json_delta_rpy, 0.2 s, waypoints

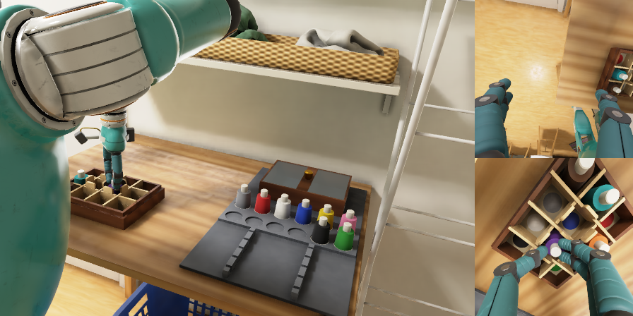R 424 -9 68, 3 3 -100, 76 65 4, 15, tips 0 -18 146, 12 15 146, -12 15 146. L 441 327 209, 0 0 -100, 0 -100 0, 126, tips 0 75 145, 12 -74 147, -12 -74 147. Base. Camera -318 -494 498, 90 22 -38, 27 -96 8

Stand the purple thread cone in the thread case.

{"right": {"position": {"x": 0.0, "y": 0.0, "z": 6.0}, "rotation": {"roll": -0.5, "pitch": 0.4, "yaw": -0.5}, "grip": 0.14, "thumb": {"thumb_x": 0.0, "thumb_y": -0.3, "thumb_z": 0.0}, "index": {"index_x": 0.0, "index_y": 1.4, "index_z": 0.4}, "middle": {"middle_x": 0.0, "middle_y": 1.6, "middle_z": 0.4}}, "left": {"position": {"x": 0.4, "y": 0.0, "z": -0.2}, "rotation": {"roll": -0.3, "pitch": 0.1, "yaw": 0.0}}, "base": {"forward": -0.2, "left": -0.2, "turn_left": 0.0}}
